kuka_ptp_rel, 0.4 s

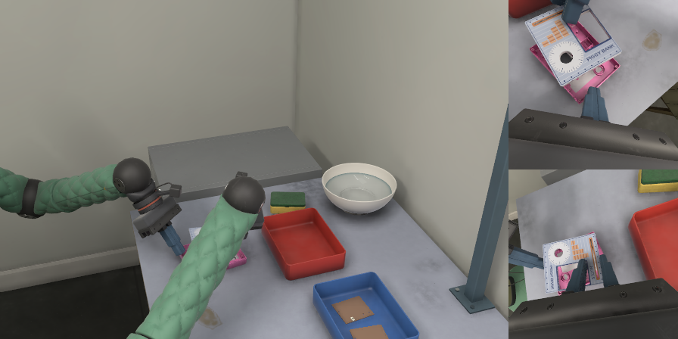R joints 53 19 -43 86 -107 90 -38, 868 13 76, -1 54 -84, 100 -6 -5, 25. L joints 36 29 -39 116 -135 86 8, 744 48 34, 39 -40 -83, -72 -69 0, 0. Torso joints 563. Camera 614 -1046 899, 24 82 -51, 96 -29 -1

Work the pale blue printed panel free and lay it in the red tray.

R: PTP_REL {A1 1.06, A2 0.62, A3 0.84, A4 0.49, A5 -6.65, A6 -3.44, A7 13.45}
R: GRIP(0.1)
L: GRIP(0.2)
